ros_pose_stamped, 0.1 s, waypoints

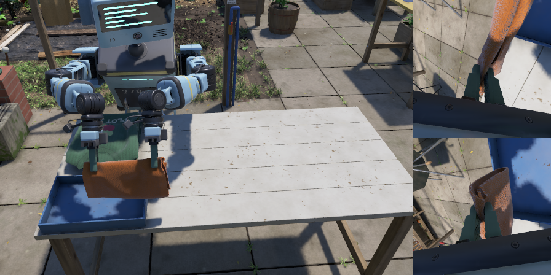R 762 -94 1026, 57 0 -82, -82 -2 -57, 9. L 760 103 1029, 58 -1 -81, -81 -1 -58, 9. Base. Camera 1591 219 1798, -78 5 -63, 7 100 0
right_pose: {position: {x: 0.7624, y: -0.0935, z: 1.0260}, orientation: {x: -0.681, y: 0.668, z: -0.212, w: 0.211}}
right_gripper: {position: 0.0094}
left_pose: {position: {x: 0.7599, y: 0.1028, z: 1.0292}, orientation: {x: -0.676, y: 0.669, z: -0.221, w: 0.213}}
left_gripper: {position: 0.0088}
base: {forward: 0.0000, left: 0.0000, turn_left: 0.000}

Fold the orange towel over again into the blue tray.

right_pose: {position: {x: 0.7618, y: -0.0928, z: 1.0263}, orientation: {x: -0.681, y: 0.669, z: -0.209, w: 0.212}}
right_gripper: {position: 0.0064}
left_pose: {position: {x: 0.7591, y: 0.1023, z: 1.0294}, orientation: {x: -0.676, y: 0.670, z: -0.219, w: 0.213}}
left_gripper: {position: 0.0047}
base: {forward: 0.0018, left: -0.0178, turn_left: 0.000}
